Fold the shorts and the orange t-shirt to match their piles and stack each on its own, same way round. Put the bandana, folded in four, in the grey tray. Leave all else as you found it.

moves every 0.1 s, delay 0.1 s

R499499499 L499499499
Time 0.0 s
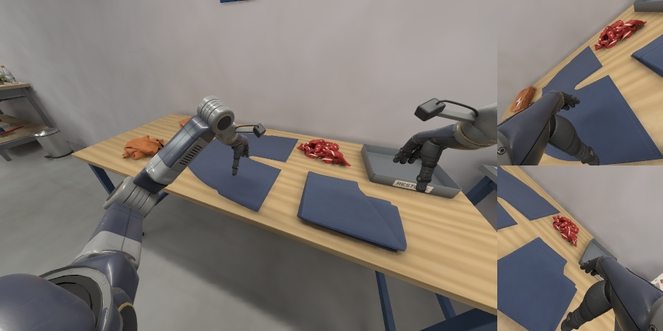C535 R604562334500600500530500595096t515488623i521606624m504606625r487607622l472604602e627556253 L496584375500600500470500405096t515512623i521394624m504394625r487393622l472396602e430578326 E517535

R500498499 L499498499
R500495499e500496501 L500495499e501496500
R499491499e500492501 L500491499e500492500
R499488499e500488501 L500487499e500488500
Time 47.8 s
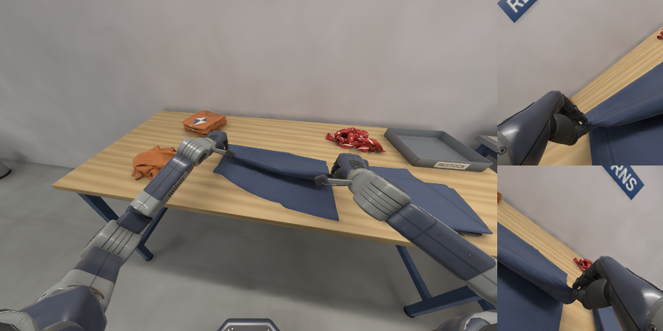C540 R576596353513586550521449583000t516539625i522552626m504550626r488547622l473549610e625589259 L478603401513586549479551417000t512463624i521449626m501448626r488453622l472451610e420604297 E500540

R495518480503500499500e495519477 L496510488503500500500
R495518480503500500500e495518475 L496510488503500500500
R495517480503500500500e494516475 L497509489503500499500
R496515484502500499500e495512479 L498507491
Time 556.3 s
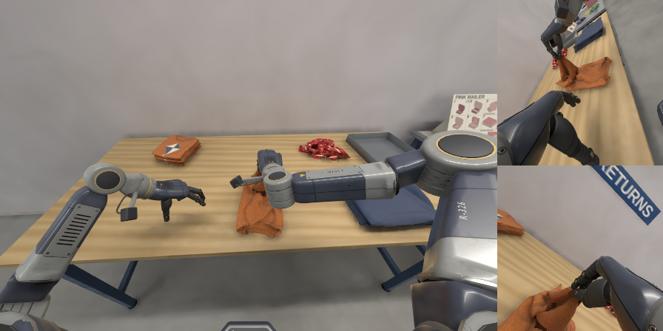C540 R516600367498585553496447585000t515540625i524550626m506548625r490543556l478542551e592546305 L452616333506600504414508450096t515512623i524394624m507393625r490460566l478461560e392605260 E500540

B548501498
B544501498
B536501498
B526501499
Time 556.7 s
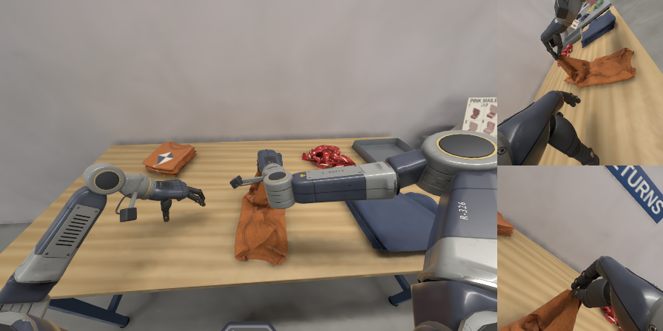C541 R516600366498585553496447585000t515540625i524550626m506548625r490543556l478542551e592546304 L451616332506600504414507450096t515512623i524394624m507393625r490460566l478461560e392604258 E500540

B513500499
hold
hold
hold
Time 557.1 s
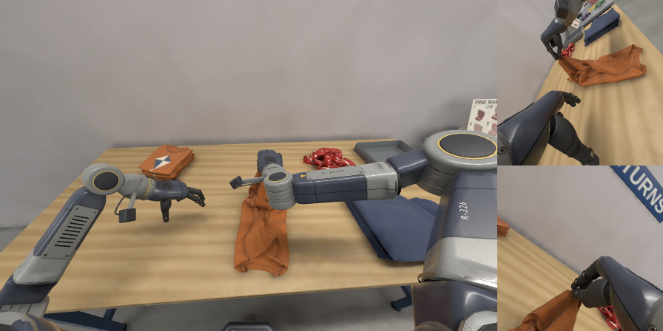C540 R516600366498585553496447585000t515540625i524550626m506548625r490543556l478542551e592546306 L451616331506600504414507450096t515512623i524394624m507393625r490460566l478461560e392605260 E500540

hold
hold
hold
hold
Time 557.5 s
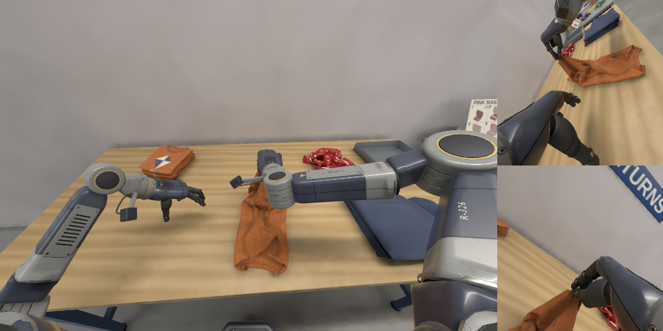C540 R516600366498585553496447585000t515540625i524550626m506548625r490543556l478542551e592546306 L451616332506600504414507450096t515512623i524394624m507393625r490460566l478461560e392604261 E500540

hold
hold
hold
hold
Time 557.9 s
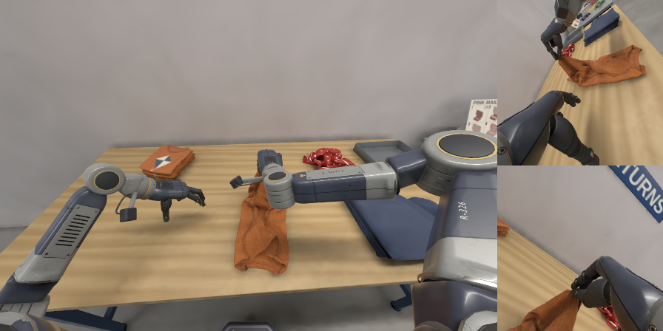C540 R516600366498585553496447585000t515540625i524550626m506548625r490543556l478542551e592546307 L451616332506600504414507450096t515512623i524394624m507393625r490460566l478461560e392605261 E500540

hold
hold
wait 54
R501502503498500500500 L502497504500501500500
R501506507497500500500 L503495510500503500500
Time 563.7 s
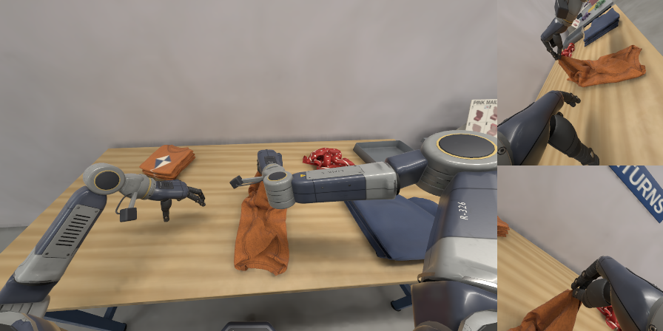C540 R516600366498585553496447585000t515540625i524550626m506548625r490543556l478542551e592546307 L451616332506600504414507450096t515512623i524394624m507393625r490460566l478461560e392605261 E500540

R502510512495501500500 L504493516500504500500
R502512515493501500500 L505491520500505500500
R502513516492501500500 L506490522500505500500
R503514516492501500500e493503504 L507490522500505500500
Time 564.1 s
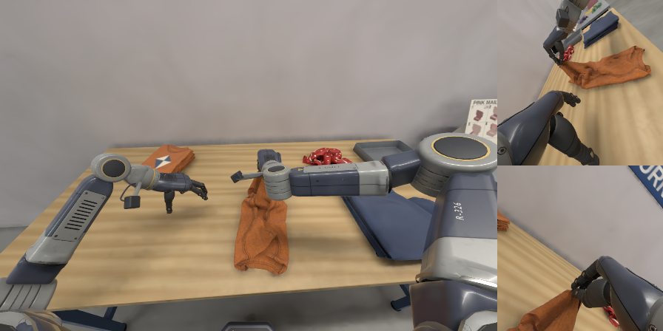C540 R516604371499589546497454589000t515540625i524550626m506548625r490543556l478542551e591548307 L453613339506600503411507455096t515512623i524394624m507393625r490460566l478461560e392601269 E500540

R503514515493501500500e493503504 L507491522501505500500
R502514514493501500500e494504504 L507492522501506500500
R502516514492501500500 L507494522500505500500
R502516514492502501500 L508494522500504500500
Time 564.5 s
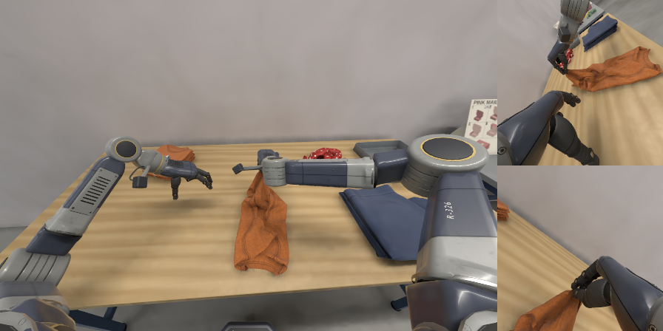C540 R517611378500594535498465594000t515540625i524550626m506549625r490543556l478542551e589549309 L456609349507600503408507463096t515512623i524394624m507393625r490460566l478461560e395594280 E500540

R502516513493502501500 L508495522500504500500
R502516513493502500500 L508495522501503500500
R502517512493502500500 L509495522501503500500e511486520
R502517512493501500500e488509506 L509496522500503500500
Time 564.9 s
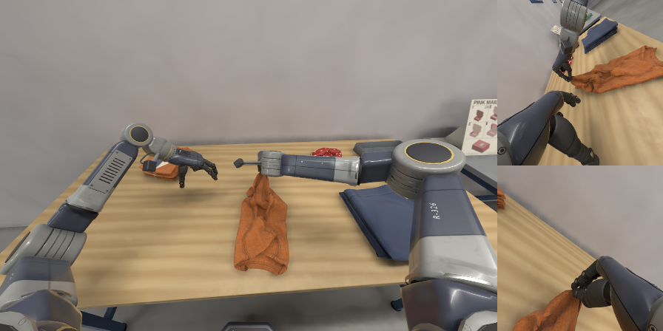C540 R518619384500597524501476597000t515540625i524551626m506549625r490543556l478542551e585553311 L459607359507600502405507468096t515512623i524394624m507393625r490460566l478461560e400590290 E500540

R502518511493501500500e489509505 L509497522500503500500
R502518510493502500500e488510505 L510497521501502500500
R502515508494502500500 L508498517501502500500
R501510505496501500500 L506498512
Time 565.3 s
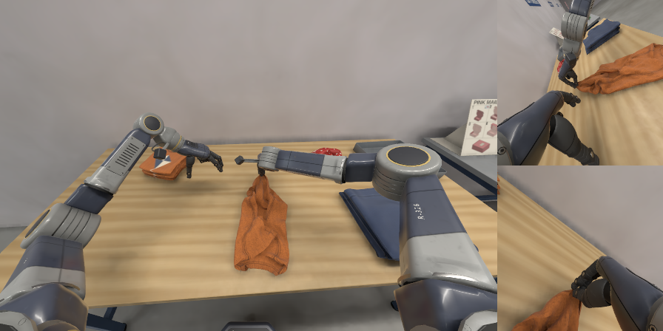C540 R518627389501599513504487599000t515540625i524551626m506549625r490543556l478542551e581557313 L463606369507600501404507472096t515512623i524394624m507393625r490460566l478461560e406584298 E500540

R501505502 L504499506
hold
hold
L500499498
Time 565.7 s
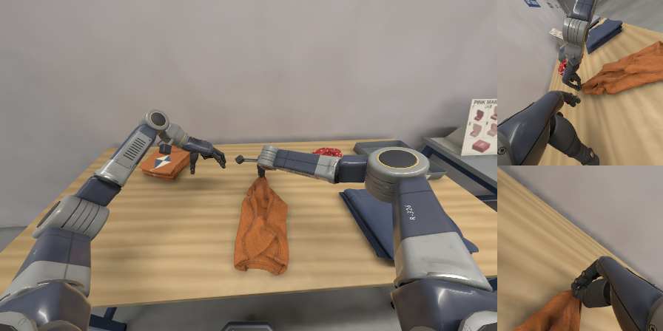C540 R518630390501600509504491599000t515540625i524551626m506549625r490543556l478542551e579559314 L464606373507600502404507474096t515512623i524394624m507393625r490460566l478461560e408582301 E500540

hold
hold
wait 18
R500502500m498481487
R500504501t504529485i496487494m499489492r500499502l500499501
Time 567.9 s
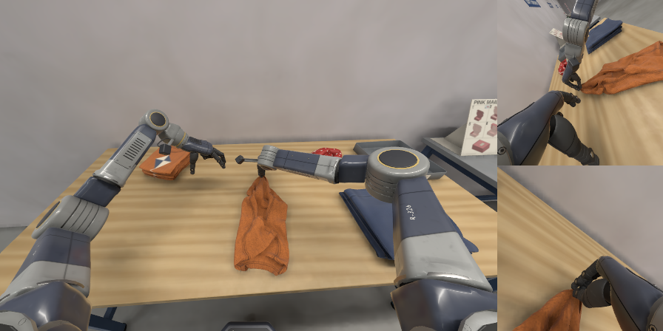C540 R518630390501600509504491599000t515540625i524551626m506549625r490543556l478542551e579559314 L464606373507600502404507473096t515512623i524394624m507393625r490460566l478461560e408582301 E500540

R500505502t501505496i499504499m500507498r500499504l501497503
R501504502t500486500i499512499m501518500r500497507l501498507
R501502501t499482500i497514499m501519500r500498507
Rt499482501i499516500m500515501l500500504
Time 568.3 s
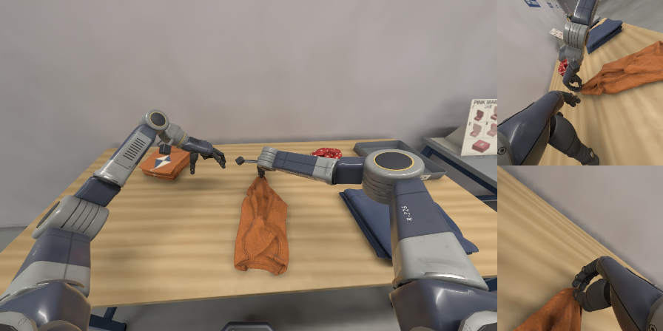C540 R519632392501600509505491599010t516535624i524558625m506561625r490540562l479539556e578561314 L464606373507600502404507473096t515512623i524394624m507393625r490460566l478461560e408582301 E500540

Rt499493500i500508500m500505500
Rt500499500r500500502l500500501
Rm500499500l500500501
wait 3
R501491501499498500500t500493500i500507500m500507500
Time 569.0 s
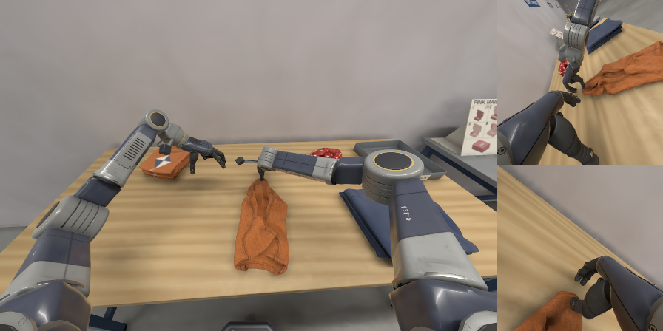C540 R518632392501600509504491599030t515524624i524569625m506569625r490540566l479539560e578561314 L464606373507600502404507473096t515512623i524394624m507393625r490460566l478461560e408582301 E500540

R503481503499494500500t500485500i500515500m500515500
R506472505499491501500t500480500i500520500m500520500e510488496
R508468505499488501500m500514500e511487496
R509472503499486500500t500492500i500507500
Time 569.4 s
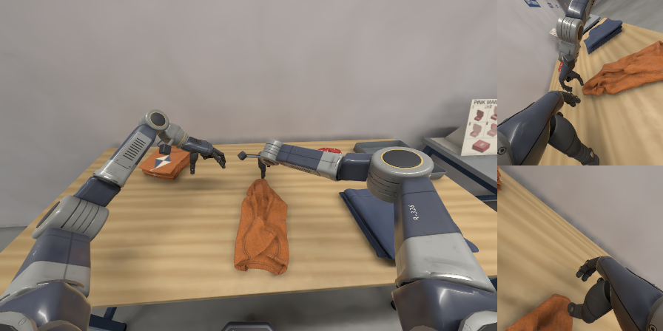C540 R520626393500600508497492600058t515511624i524584625m506584625r490540566l479539560e581558313 L464606373507600502404507473096t515512623i524394624m507393625r490460566l478461560e408582300 E500540

R510478500499485500500
R512482499500485500500
R513483499500485500500
R514484498499485500500
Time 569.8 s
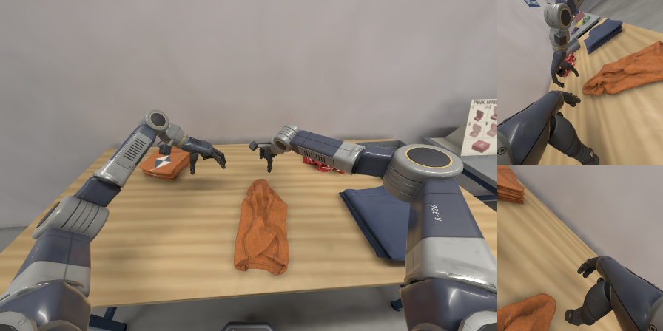C540 R524616394498600507475493597073t515503624i524591625m506591625r490540566l479539560e588556310 L464606373507600502404507473096t515512623i524394624m507393625r490460566l478461560e408582301 E500540

R516486497499485499500
R518487497499485499500
R519488497499485500500e510505494
R520489496500485500500
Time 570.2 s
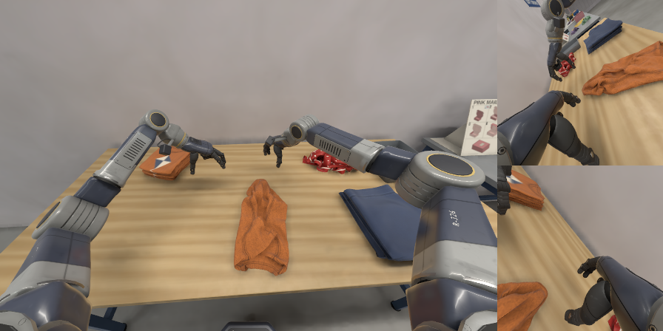C540 R530609394498600505454495589073t515503624i524591625m506591625r490540566l479539560e594558307 L464606373507600502404507473096t515512623i524394624m507393625r490460566l478461560e408582301 E500540

R520490495500484499500
R522492494499484499500
R524494493499485500500
R526494492500485500500
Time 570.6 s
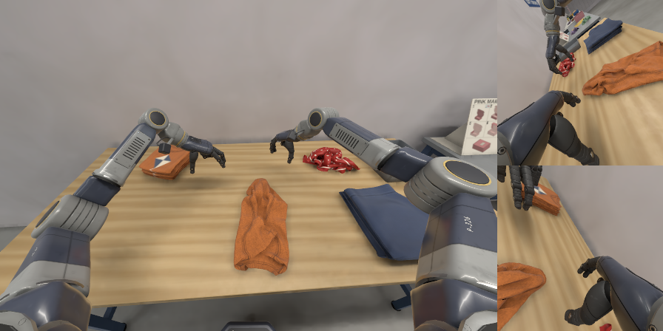C540 R539604392498600503435496575073t515503624i524591625m506591625r490540566l479539560e598560305 L464605373507600502404507473096t515512623i524394624m507393625r490460566l478461560e408582301 E500540

R525496491500485500500
R521497492499488500500e502503498
R515498493499491499500e500498500
R508499495
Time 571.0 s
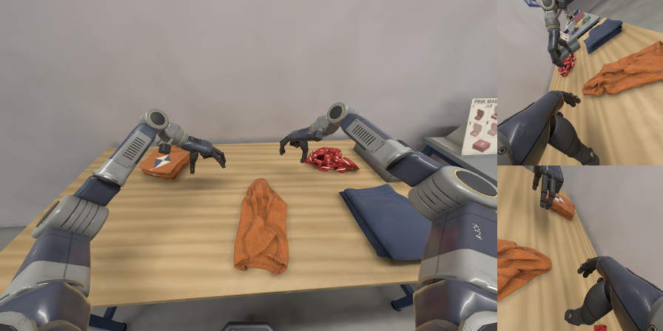C540 R549603389496600502420496560073t515503624i524591625m506591625r490540566l479539560e601563303 L464605373507600502404507473096t515512623i524394624m507393625r490460566l478461560e408582301 E500540

R503500497500499500500
R500499499
R500500499500500500500
hold
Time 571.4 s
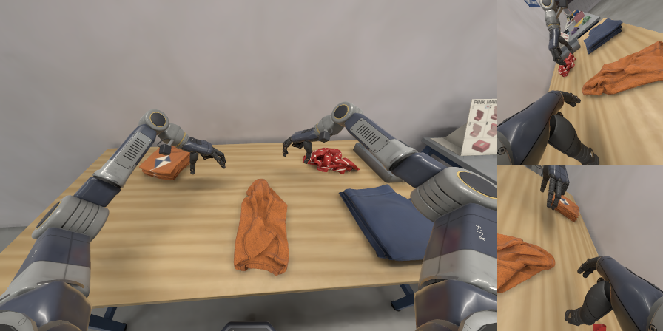C540 R552603388497600502418496557073t515503624i524591625m506591625r490540566l479539560e602563302 L464606373507600502404507473096t515512623i524394624m507393625r490460566l478461560e408582301 E500540

hold
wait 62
R492502499500503500500t500503500i500497500m500497500
R484506499500506499500t500506500i500494500m500495500
R476510498499509499500t500506500i500494500m500495500
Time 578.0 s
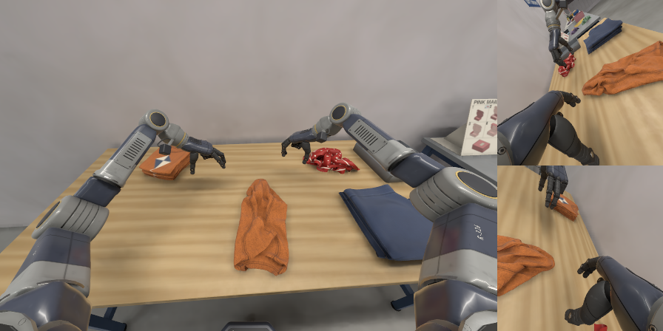C540 R549604388497600502420497559070t515504624i524589625m506589625r490540566l479539560e602563302 L464606373507600502404507473096t515512623i524394624m507393625r490460566l478461560e408582301 E500540

R472512499499511499500t500505500i500494500m500495500
R470513499499512499500t500501500i500499500m500499500
R470513499500513499500t501511500i499495500m500495500r500500499l500500499e490493506
R472513499500513499500t500503500i500498500m500497500r499500500l501500500
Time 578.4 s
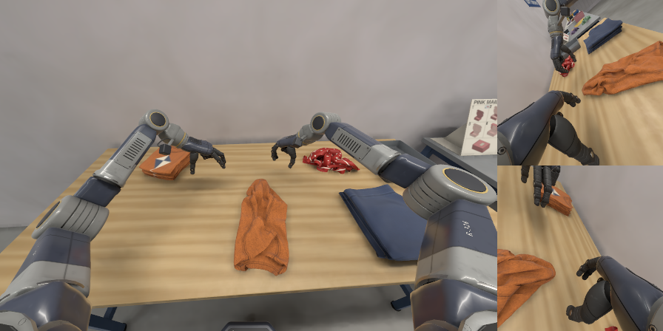C540 R538610388499600500431499572059t515510624i524583625m506584625r490540566l479539560e599563304 L464606373507600502404507473096t515512623i524394624m507393625r490460566l478461560e408582301 E500540

R474513498500513499500t500512499i500493500m500494499r500500499l500500499
R476513498500514500500t500497500i500501500m500499500r500500501l500500501
R477513498500514501500t500496500m500501500
R478513497500514500500i500503500
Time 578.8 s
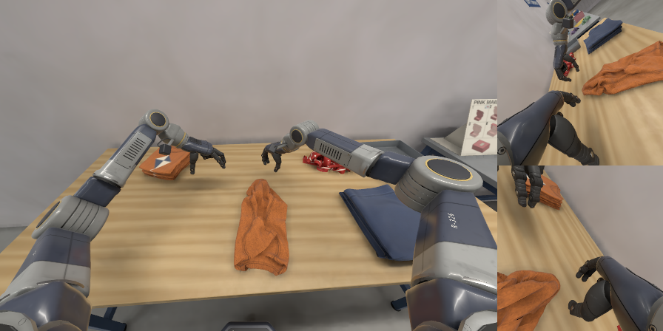C540 R527616388500600500447500585049t515516624i524580625m506580625r490540566l479539559e594560307 L464606373507600502404507473096t515512623i524394624m507393625r490460566l478461560e408582301 E500540

R480513497500514500500e482494509
R484510497501511500500e486494506
R490506497501508500500r500500499e489497505
R495503498e493499503
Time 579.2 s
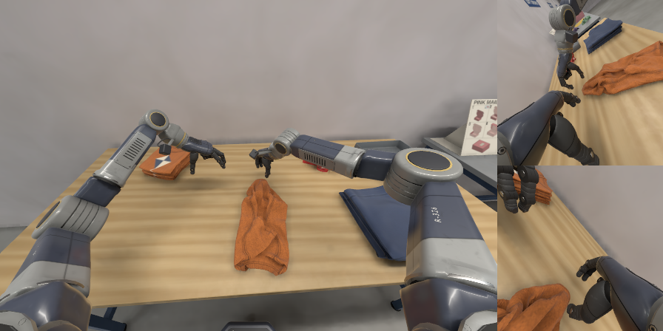C540 R519621387500600500463500593054t515512624i524581625m506581625r490540567l479539560e588557310 L464606373507600502404507473096t515512623i524394624m507393625r490460566l478461560e408582301 E500540

hold
hold
hold
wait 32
R500503498500501500500t500504500i500496500m500496500
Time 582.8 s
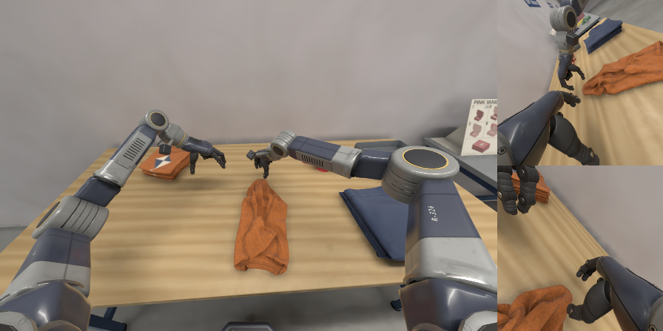C540 R518622387500600500465500594054t515512624i524581625m506581625r490540566l479539560e586557311 L464606373507600502404507473096t515512623i524394624m507393625r490460566l478461560e408582301 E500540

R500507498500502500500t500511500i500495500l500500499
R500512498500502500500t500503500i500497500m500498500
R501515498500502500500t501511498i500494499m500494499
R501516498500502500500t500497500i500499500m500499500
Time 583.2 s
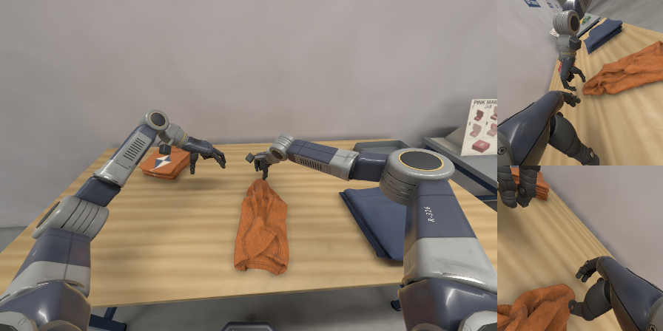C540 R518626387500600500467500594044t515519624i524577625m506578625r490540566l478539559e586558311 L464606373507600502404507473096t515512623i524394624m507393625r490460566l478461560e408582301 E500540

R501516498500502500500i500501500l501500500
R500513498500502500500
R500509498
hold
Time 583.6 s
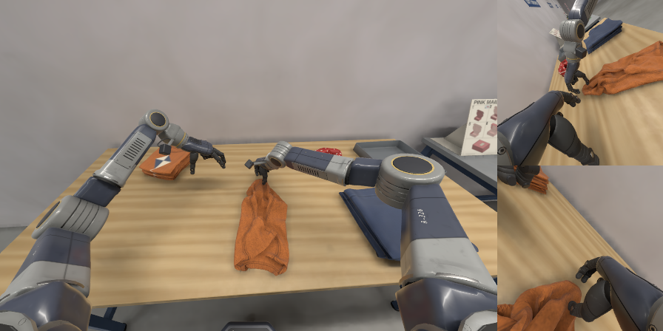C540 R518633386500600500470500595045t515517624i524577625m506577625r490540566l479539559e585562312 L464606373507600502404507473096t515512623i524394624m507393625r490460566l478461560e408582301 E500540

hold
R501499499
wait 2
Rt500505500i500496500m500496500
hold
R500500498t500505500i500496500m500496500
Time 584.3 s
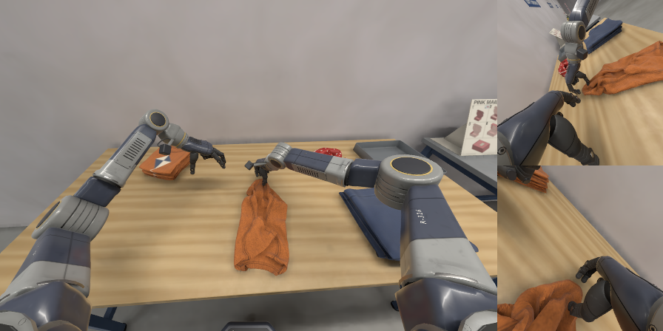C540 R518633386500600500470500595044t515517624i524576625m506576625r490540566l479539559e585562312 L464606373507600502404507473096t515512623i524394624m507393625r490460566l478461560e408582301 E500540

Rt500504500i500496500m500496500
Rt500504500i500496500m500496500
Rt500504500i500496500m500496500
Rt500504500i500496500m500496500
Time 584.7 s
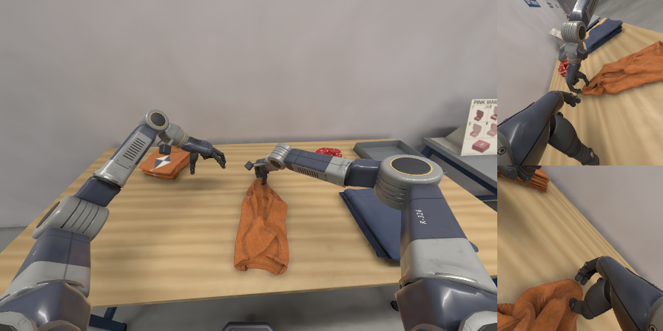C540 R518633386500600500470500595032t515523624i524570625m506570625r490540566l479539559e585563312 L464606373507600502404507473096t515512623i524394624m507393625r490460566l478461560e408582301 E500540

Rt500504500i500496500m500496500
Rt500504500i500496500m500496500
Rt500504500i500496500m500496500
Rt500505500i500496500m500496500
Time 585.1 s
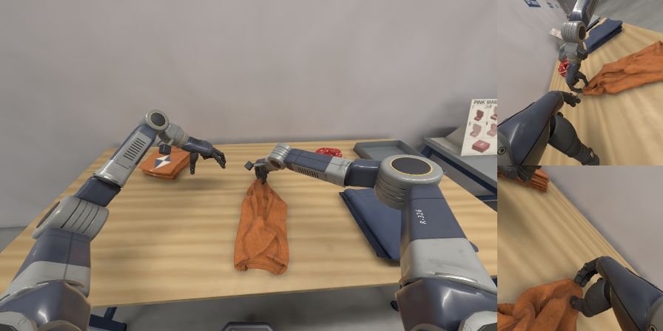C540 R518633386500600500470500595023t515527624i524565625m506565625r490540566l479539559e585563312 L464606373507600502404507473096t515512623i524394624m507393625r490460566l478461560e408582301 E500540

Rt500504500i500496500m500496500
Rt500505500i500496500m500496500
Rt499505500i500496500m500496500
Rt499505500i500496500m500496500
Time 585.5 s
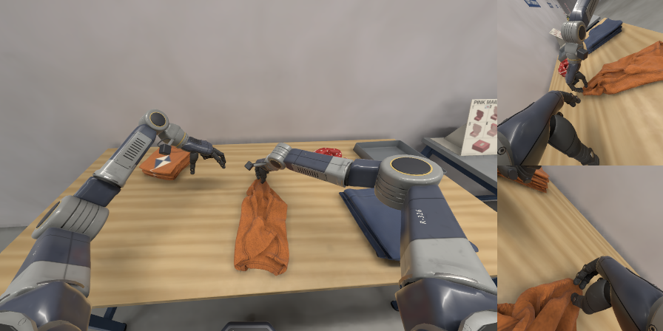C540 R518633386500600500470500595013t516533625i524560625m506560625r490540566l479539559e585563312 L464606373507600502404507473096t515512623i524394624m507393625r490460566l478461560e408582301 E500540

Rt500505500i500496500m500496500
Rt500505500i500495500m500495500
Rt500505500i500495500m500495500
Rt500506500i500495500m500495500
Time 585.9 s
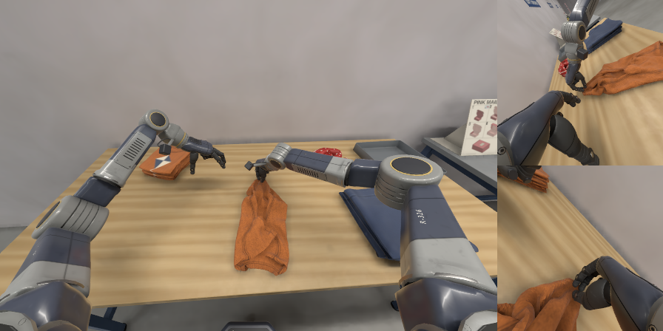C540 R518633386500600500470500595001t515539625i524555625m506555625r490540566l479539559e585563312 L464606373507600502404507473096t515512623i524394624m507393625r490460566l478461560e408582301 E500540

Rt500506500i500495500m500495500
Ri500495499m500495500
Rt501512496i498494498m499494497
Rt503530487i495485494m498485492r500501498l500500498
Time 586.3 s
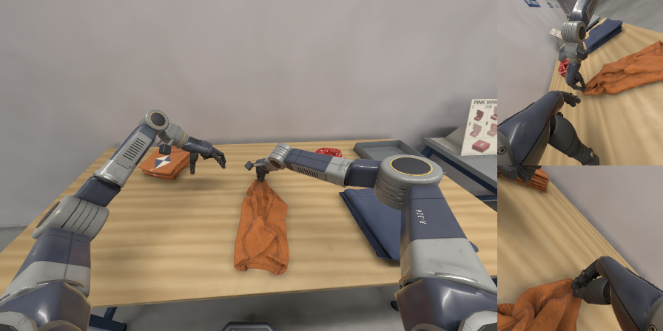C540 R518633386500600500470500595000t515542626i524550626m507550626r490540566l479539559e585563312 L464606373507600502404507473096t515512623i524394624m507393625r490460566l478461560e408582301 E500540

Rt505543476i493479489m497479486r500500497
Rt506543475i493478488m497479486r500500497l501500497
Ri493479489r500500497
R501499498m497481487r500500497l501500498
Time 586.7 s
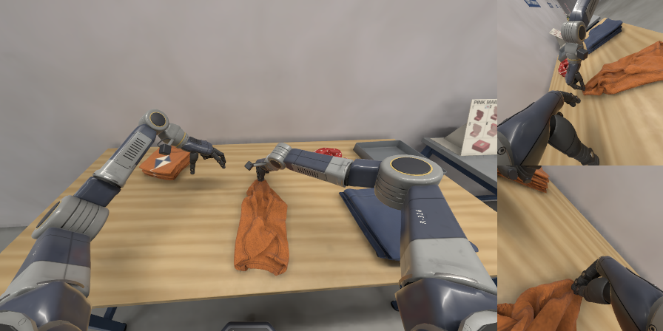C540 R518633386500600500470500595000t515547624i524549625m506547625r490540563l479539557e585563312 L464606373507600502404507473096t515512623i524394624m507393625r490460566l478461560e408582301 E500540

Rr500500497l500500498
Rr500500497l500500498
Rr500500497l500500498
R500500498r500501498l500501498
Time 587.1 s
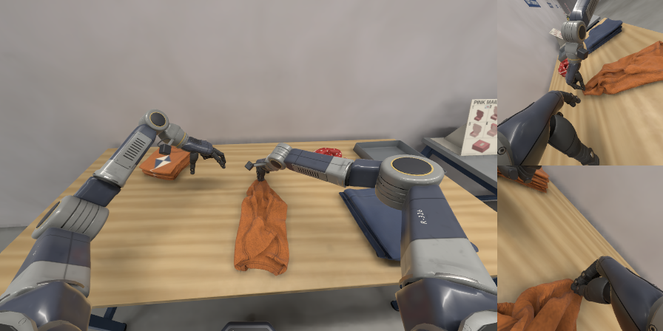C540 R518633386500600500470500595000t515548624i525549625m506547625r491540560l479539554e585562312 L464606373507600502404507473096t515512623i524394624m507393625r490460566l478461560e408582301 E500540

hold
Rr499501499l500501499
R500499498r499501499l500501499
hold
Rr500501499l500501499
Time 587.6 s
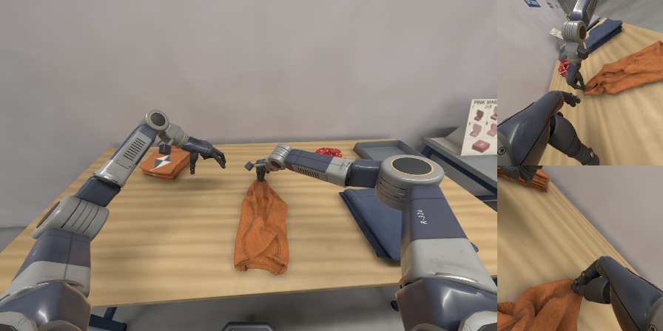C540 R518634386500600500470500595000t515548624i525549625m506547625r490541557l479541552e586562312 L464606373507600502404507473096t515512623i524394624m507393625r490460566l478461560e408582301 E500540

Rr500501499
Rr500502499
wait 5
R501494498501501501500e500495500
R501488496503502501500
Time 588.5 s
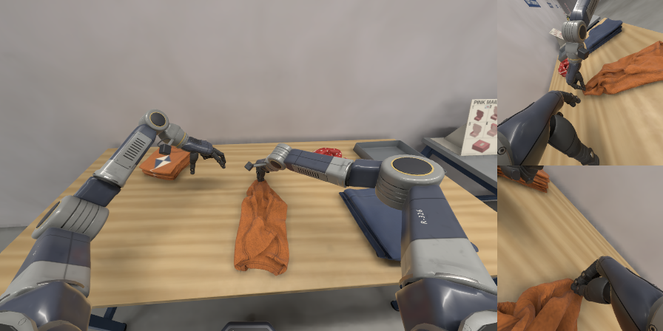C540 R518633385500600500470500595000t515548624i525549625m506547625r490543556l478542551e586562312 L464606373507600502404507473096t515512623i524394624m507393625r490460566l478461560e408582301 E500540

R501481494505502501500
R500477492505502501500
R501475491505502502500
R500477489505502502500e509486494
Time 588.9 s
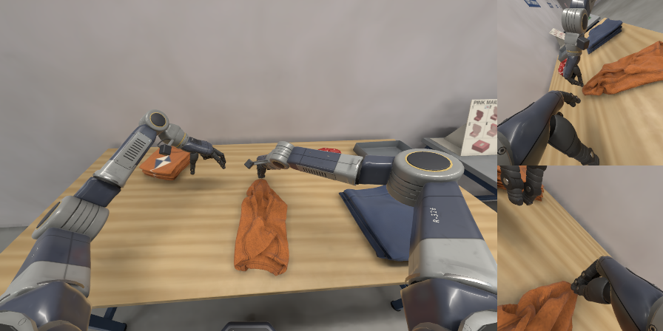C540 R518625383498600507473493596000t515548624i525549625m506547625r490543556l478542551e589558310 L464606373507600502404507473096t515512623i524394624m507393625r490460566l478461560e408582301 E500540

R500478487505502501500t500496500i499502500m500503500r500499503l501499503e506485495
R500479485505502501500r500498506l501498505e509487493
R500479483505501501500t499497500r500498507l501498506e509489493
R500480482505501501500t501516493i497491496m499493496r500500501l500500501e508490493
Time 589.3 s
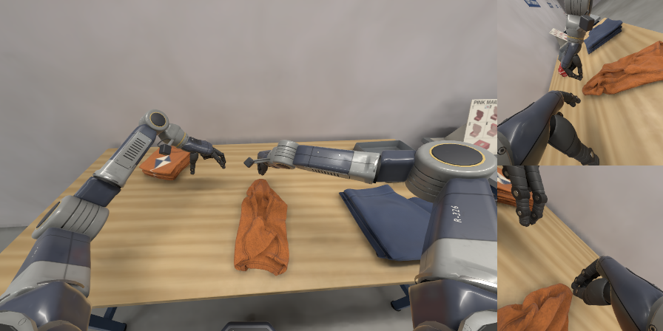C540 R518616378496599515476485596000t516544624i524552626m506550625r490541560l479540555e593551307 L464606373507600502404507473096t515512623i524394624m507393625r490460566l478461560e408582301 E500540

R500481480505502501500t502519492i497490496m499492496r500500497l500500498e508490493
R500483479504502501500t501511495i499494498m499495498r500500497
R500486482503501501500t501502499i500498500m500500501r500501497l500501498
R500490486503501501500t500500499m500501500r500501498l500501498
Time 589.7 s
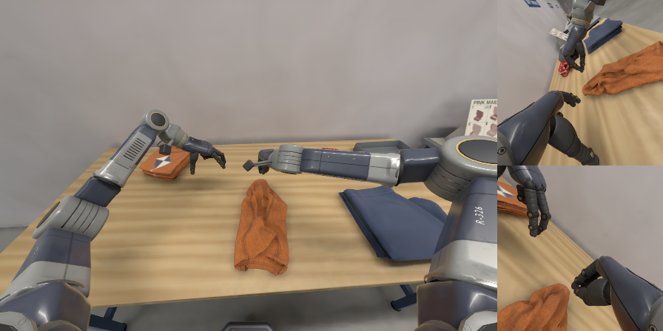C540 R518608370495597522479477595000t515546623i525551626m505549625r490541559l479540554e597547304 L464606373507600502404507473096t515512623i524394624m507393625r490460566l478461560e408582301 E500540

R500495492t500500499i499499499r500501500l500501500
Rr500499502l501499502
Rt500503499i500499499r500499503
hold
